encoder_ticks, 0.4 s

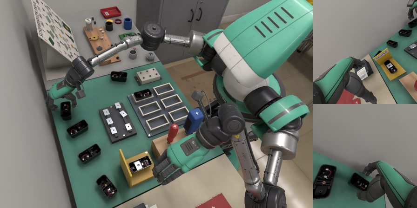R joints 122 29 -103 51 79 -59 39, 813 -252 836, 1 -1 -100, 98 -20 1, 54, tips 15 12 124, 24 81 125, 6 82 125, -10 40 66, -21 39 60. L joints 98 39 -34 110 58 -117 44, 570 189 1003, 0 1 -100, -100 -1 0, 96, tips 15 12 123, 21 -106 124, 4 -106 125, -13 -107 122, -28 -104 102. Torso joints 89. Base. Camera 775 337 1584, -35 -49 -80, -89 45 11
3438,2374,876,2628,2950,1372,2495,54,15,12,124,24,81,125,6,82,125,-10,40,66,-21,39,60,3168,2494,1661,3299,2706,716,2548,96,15,12,123,21,-106,124,4,-106,125,-13,-107,122,-28,-104,102,89,0,0,2048

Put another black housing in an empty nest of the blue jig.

3419,2375,875,2630,2939,1389,2505,54,15,13,124,24,81,125,6,82,125,-10,40,66,-21,39,60,3168,2494,1661,3299,2706,716,2548,96,15,12,123,21,-106,124,4,-106,125,-13,-107,122,-28,-104,102,89,0,0,2048
